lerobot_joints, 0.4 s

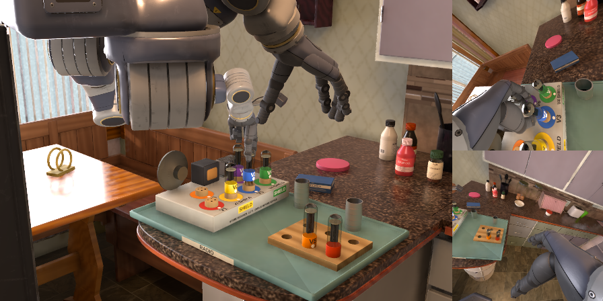R joints -74 94 45 139 -86 -110 -51, 324 -124 413, 2 26 -96, 100 -4 2, 96, tips 15 -12 123, 21 106 124, 4 106 125, -13 107 122, -28 104 102. L joints 61 58 -80 82 21 -83 75, 549 425 158, 2 0 -100, -55 -83 -1, 23, tips 15 -27 124, 24 -65 126, 6 -65 125, -10 -43 56, -22 -42 51. Torso joints 780. Base. Camera -134 -797 603, 43 85 -30, 89 -45 0
{"right_j1.pos": -74.5, "right_j2.pos": 93.9, "right_j3.pos": 44.9, "right_j4.pos": 139.5, "right_j5.pos": -85.9, "right_j6.pos": -109.5, "right_j7.pos": -51.3, "right_grip.pos": 100, "right_thumb_x.pos": 14.9, "right_thumb_y.pos": -12.1, "right_thumb_z.pos": 123.1, "right_index_x.pos": 21.1, "right_index_y.pos": 105.7, "right_index_z.pos": 124.2, "right_middle_x.pos": 3.9, "right_middle_y.pos": 106.3, "right_middle_z.pos": 125.3, "right_ring_x.pos": -12.5, "right_ring_y.pos": 106.7, "right_ring_z.pos": 121.6, "right_little_x.pos": -28.2, "right_little_y.pos": 104.4, "right_little_z.pos": 102.2, "left_j1.pos": 60.7, "left_j2.pos": 58.3, "left_j3.pos": -79.5, "left_j4.pos": 82.2, "left_j5.pos": 21.0, "left_j6.pos": -82.9, "left_j7.pos": 74.6, "left_grip.pos": 24, "left_thumb_x.pos": 15.1, "left_thumb_y.pos": -27.0, "left_thumb_z.pos": 124.4, "left_index_x.pos": 24.5, "left_index_y.pos": -65.1, "left_index_z.pos": 125.7, "left_middle_x.pos": 6.1, "left_middle_y.pos": -65.5, "left_middle_z.pos": 124.9, "left_ring_x.pos": -10.5, "left_ring_y.pos": -42.9, "left_ring_z.pos": 55.7, "left_little_x.pos": -21.9, "left_little_y.pos": -41.8, "left_little_z.pos": 50.9, "t1.pos": 779.9, "forward.pos": 0.0, "left.pos": 0.0, "turn_left.pos": 0.0}

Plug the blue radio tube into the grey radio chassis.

{"right_j1.pos": -74.5, "right_j2.pos": 93.9, "right_j3.pos": 44.9, "right_j4.pos": 139.5, "right_j5.pos": -85.9, "right_j6.pos": -109.5, "right_j7.pos": -51.3, "right_grip.pos": 100, "right_thumb_x.pos": 14.9, "right_thumb_y.pos": -12.0, "right_thumb_z.pos": 123.1, "right_index_x.pos": 21.1, "right_index_y.pos": 105.6, "right_index_z.pos": 124.3, "right_middle_x.pos": 3.9, "right_middle_y.pos": 106.3, "right_middle_z.pos": 125.3, "right_ring_x.pos": -12.6, "right_ring_y.pos": 106.7, "right_ring_z.pos": 121.6, "right_little_x.pos": -28.2, "right_little_y.pos": 104.3, "right_little_z.pos": 102.2, "left_j1.pos": 61.0, "left_j2.pos": 57.8, "left_j3.pos": -79.7, "left_j4.pos": 82.1, "left_j5.pos": 20.6, "left_j6.pos": -82.4, "left_j7.pos": 74.8, "left_grip.pos": 8, "left_thumb_x.pos": 16.2, "left_thumb_y.pos": -40.4, "left_thumb_z.pos": 121.2, "left_index_x.pos": 22.7, "left_index_y.pos": -56.7, "left_index_z.pos": 123.3, "left_middle_x.pos": 5.9, "left_middle_y.pos": -59.6, "left_middle_z.pos": 122.6, "left_ring_x.pos": -10.7, "left_ring_y.pos": -43.2, "left_ring_z.pos": 55.5, "left_little_x.pos": -21.5, "left_little_y.pos": -41.7, "left_little_z.pos": 50.9, "t1.pos": 779.9, "forward.pos": 0.1, "left.pos": 0.0, "turn_left.pos": 0.0}
